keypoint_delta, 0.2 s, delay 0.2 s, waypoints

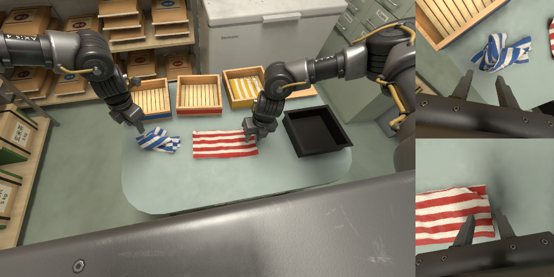R 178 657 369, -3 100 -1, 99 3 14, 39. L -252 562 366, 0 100 0, 82 0 -57, 45. Camera 683, 0 87 49, 100 0 0

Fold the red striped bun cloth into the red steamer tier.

R500506499500500501500500500 L500500500500500499500500500
